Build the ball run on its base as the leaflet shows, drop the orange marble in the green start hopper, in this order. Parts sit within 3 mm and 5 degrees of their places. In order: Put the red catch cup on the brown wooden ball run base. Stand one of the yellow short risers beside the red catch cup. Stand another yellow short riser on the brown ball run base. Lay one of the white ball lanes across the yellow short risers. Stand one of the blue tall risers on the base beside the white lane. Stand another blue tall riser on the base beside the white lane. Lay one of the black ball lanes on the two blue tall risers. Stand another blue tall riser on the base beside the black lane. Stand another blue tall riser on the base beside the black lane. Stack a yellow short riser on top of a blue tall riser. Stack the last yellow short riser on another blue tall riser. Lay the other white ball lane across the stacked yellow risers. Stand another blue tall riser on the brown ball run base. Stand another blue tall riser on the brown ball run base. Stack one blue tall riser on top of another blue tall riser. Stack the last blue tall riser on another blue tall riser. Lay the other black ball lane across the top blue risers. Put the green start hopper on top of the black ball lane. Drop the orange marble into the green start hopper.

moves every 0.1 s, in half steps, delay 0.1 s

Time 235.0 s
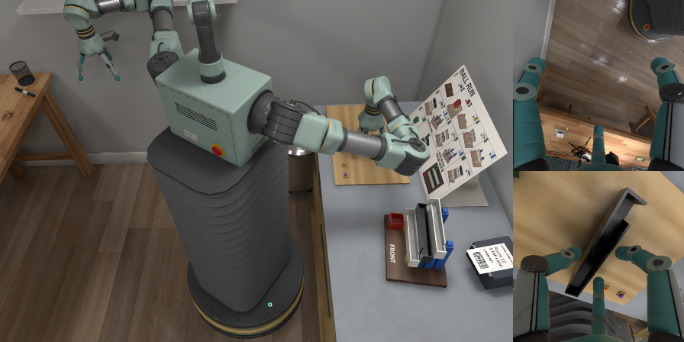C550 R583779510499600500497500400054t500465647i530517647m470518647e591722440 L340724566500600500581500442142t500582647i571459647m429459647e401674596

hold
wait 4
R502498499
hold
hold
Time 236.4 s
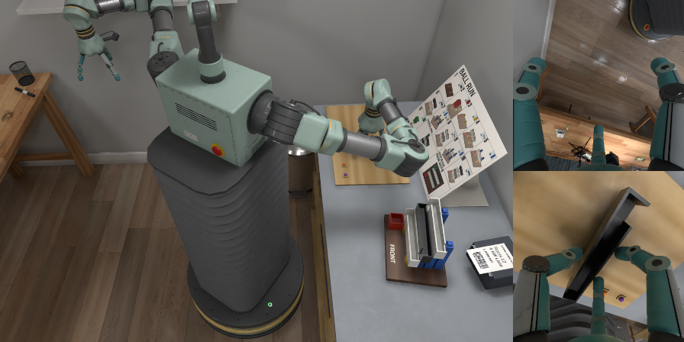C550 R583780510500600500497500400047t500470647i527516648m472516648e590722440 L340724566500600500581500442142t500582647i571459647m429459647e401674596

Ri493496499m508496499
Rt500503499i491495497m507496498
Rt500505498i490493497m511494497
Rt500506497m511492496
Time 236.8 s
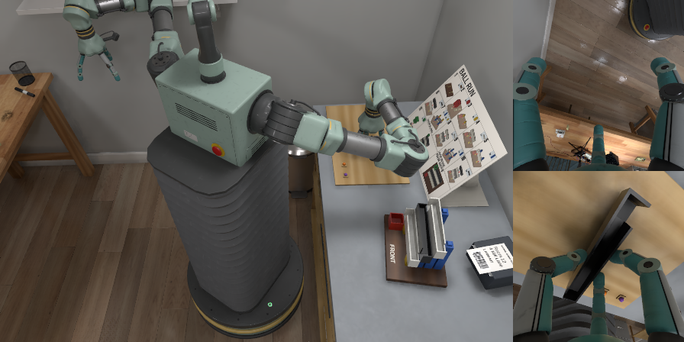C550 R583780510500600500497500400033t500473647i519512647m480512647e590722440 L340724566500600500581500442142t500582647i571459647m429459647e401674596

Rt500508497m510492496
Rt500510496m507492497
Rt500513496m503492498
hold
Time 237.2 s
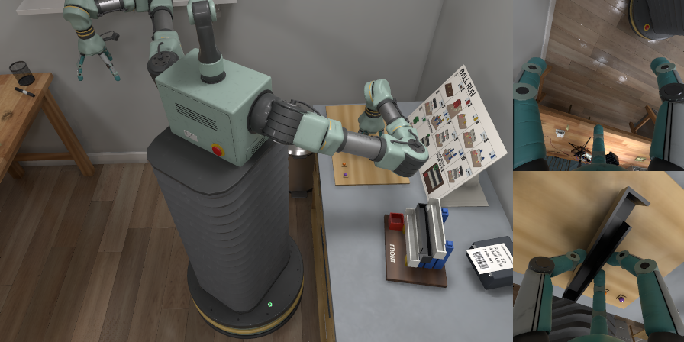C550 R583780510500600500497500400027t500473647i516511647m485510646e590722440 L340724566500600500581500442142t500582647i571459647m429459647e401674596

hold
hold
R500470497
R500442497
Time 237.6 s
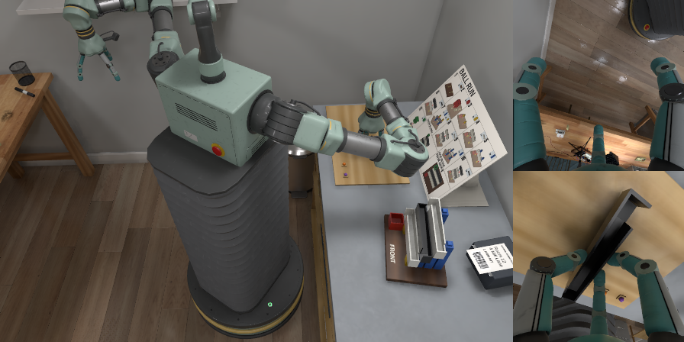C550 R583780510499600500497500400027t500474647i516512647m485511647e590722440 L340724566500600500581500442142t500582647i571459647m429459647e401674596

R500402497
R500382493500504500500
R508380470500514500500
R516396441500526500500
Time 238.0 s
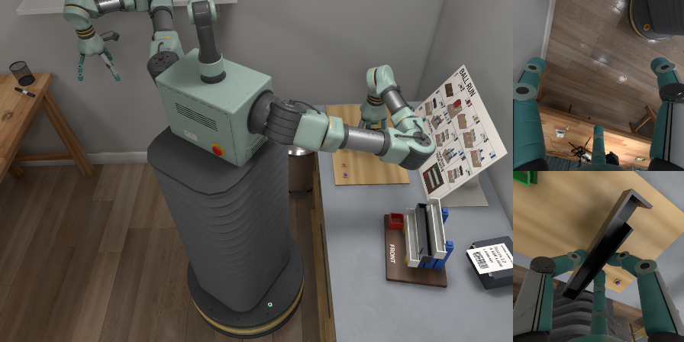C550 R583764509500600500496500400027t500474647i516512647m485511647e593715440 L340724566500600500581500442142t500582647i571459647m429459647e401674596

R525426415500536500500
R530452402500542500500e493470409
R532468395500546500500
R531474393500548500500
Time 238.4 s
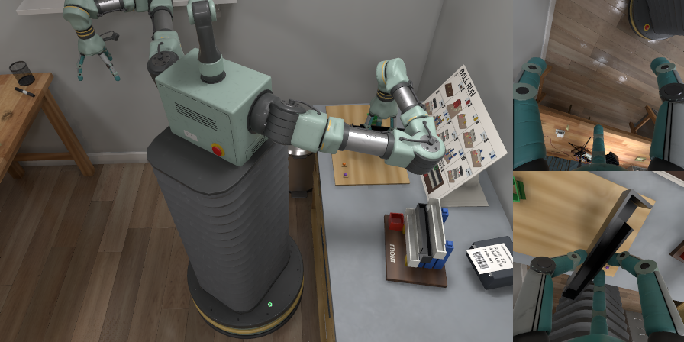C550 R588751495500600500474500403027t500474647i516512647m485511647e594706428 L340724566500600500581500442142t500582647i571459647m429459647e401674596

R531474393500548500500
R529472394500548500500
R531472393500548500500
R531472393498546501500
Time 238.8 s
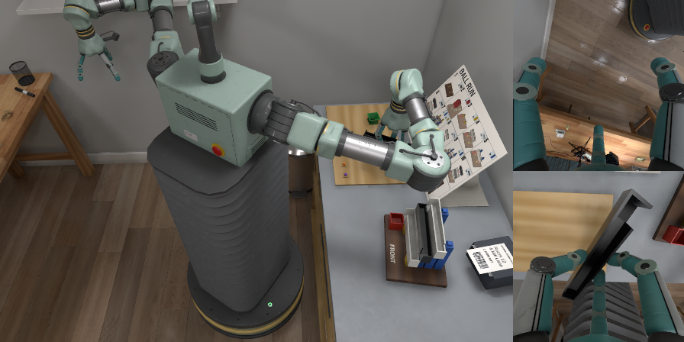C550 R594746475500600501444501417027t500474647i516512647m485511647e588695404 L340724566500600500581500442142t500582647i571459647m429459647e401674596

R531472393498546501500
R531472393500546500500
R531472393500548500500
R529472394502548499500e437418437
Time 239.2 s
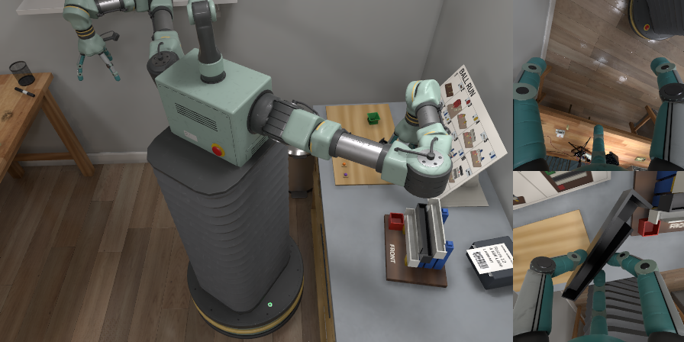C550 R599743459500600500426500433027t500474647i516512647m485511647e581681392 L340724566500600500581500442142t500582647i571459647m429459647e401674596

R529472394500548500500e438438442
R529472394499548498500
R531472393499548498500
R531472393500548500500
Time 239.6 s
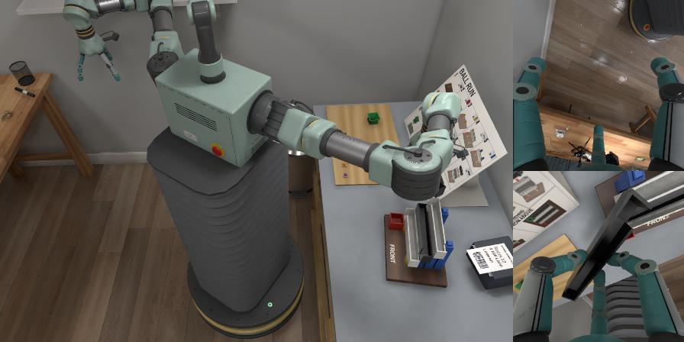C550 R604738440500600500410500457027t500474647i516512647m485511647e570668382 L340724566500600500581500442142t500582647i571459647m429459647e402674596

R531474393500546500500
R529472394500546500500
R529472394499546498500
R529476394499548498500
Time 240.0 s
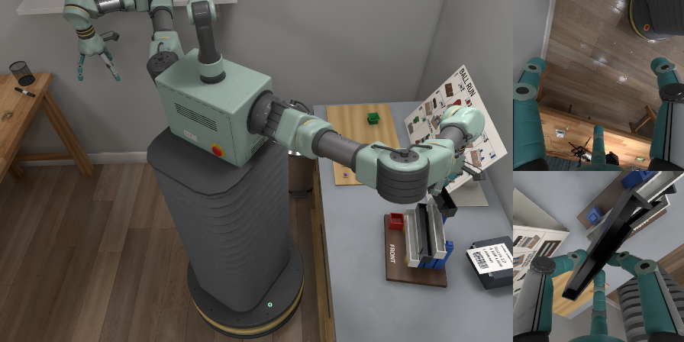C550 R610734422500600500401500485027t500474647i516512647m485511647e560661375 L340724566500600500581500442142t500582647i571459647m429459647e402674596

R527496398500546500500
R526518410502540499500e484512485
R517540438500526500500e493524488
R508550470499514498500
